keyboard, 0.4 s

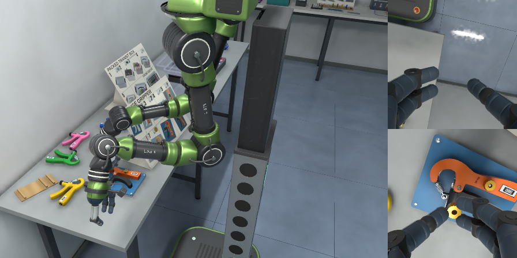R -329 936 1074, 3 100 1, 99 -3 17, 8, tips 0 -13 145, 12 13 146, -12 11 147. L -264 837 715, 1 100 2, -22 2 -98, 33, tips 0 26 146, 12 -24 146, -12 -24 146. Base. Camera 1035, 1 57 82, 100 -3 0

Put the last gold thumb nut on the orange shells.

R> d5 f9 w7 q2 x8 L> x1
